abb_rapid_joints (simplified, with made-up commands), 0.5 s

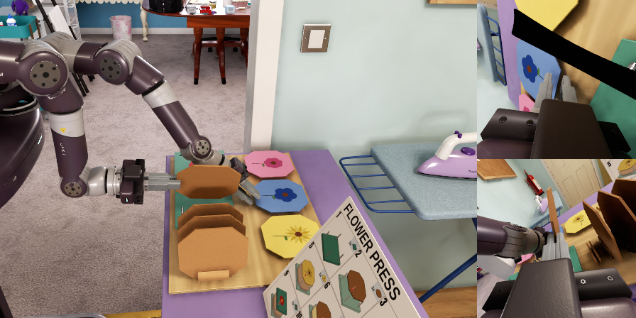R joints -32 23 74 86 31 -88 24, 486 -56 165, 100 2 -7, -1 -92 -39, 3. L joints -17 73 4 69 57 -14 -133, 688 44 38, 69 1 -73, -73 -1 -69, 17. Torso joints 796. Base. Camera 539 -850 739, 10 84 -54, 99 -10 4
T_ROB_R: MoveAbsJ [-32.4,22.6,73.5,86.1,31.0,-87.9,24.5], v10, fine, tool0;
T_ROB_R: g_MoveTo 3.0;
T_ROB_L: MoveAbsJ [-17.2,73.5,3.7,68.6,57.4,-14.4,-133.3], v10, fine, tool0;
T_ROB_L: g_MoveTo 17.0;
Set_torso [796.0];
Set_base [0.0,0.0,0.0];

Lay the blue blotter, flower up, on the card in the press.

T_ROB_R: MoveAbsJ [-32.4,22.7,73.5,86.0,31.0,-87.9,24.4], v10, fine, tool0;
T_ROB_R: g_MoveTo 0.0;
T_ROB_L: MoveAbsJ [-16.5,78.3,-0.4,65.7,63.6,-13.0,-140.2], v40, fine, tool0;
Set_base [-0.1,-0.1,0.0];
